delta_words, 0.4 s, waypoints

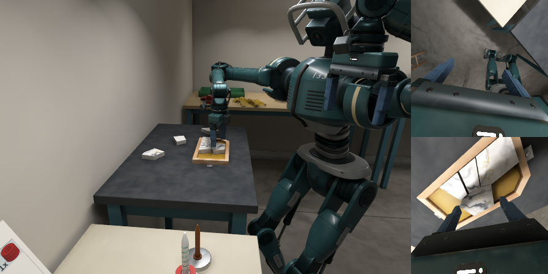R 58 389 1040, 1 100 0, 45 0 89, 88. L 312 136 544, 0 100 0, -37 0 93, 110. Base. Camera 444, 0 34 94, 100 -1 0

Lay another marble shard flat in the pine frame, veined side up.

R left 17 up 12 away 153 ccw 12 close 8 L right 0 B500500500
